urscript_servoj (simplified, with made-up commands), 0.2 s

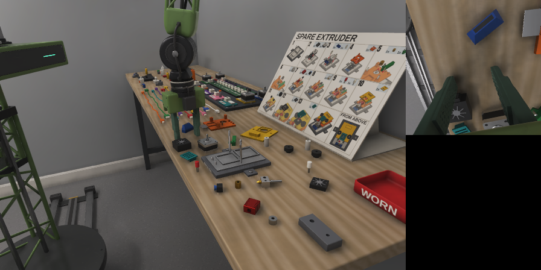R joints -7 59 131 1 -10 56, 636 66 8, 0 0 -100, 77 63 0, 52. Torso joints 816. Base. Camera 846 -644 317, -21 90 -38, 98 20 -7
servoj([-0.1158, 1.0306, 2.2897, 0.0152, -0.1816, 0.9840])
rq_move(127)
set_torso([0.816])
set_base([0.000, 0.000, 0.0000])

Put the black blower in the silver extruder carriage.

servoj([-0.1158, 1.0290, 2.2903, 0.0152, -0.1808, 0.9839])
rq_move(122)
set_base([0.000, 0.000, -0.0001])
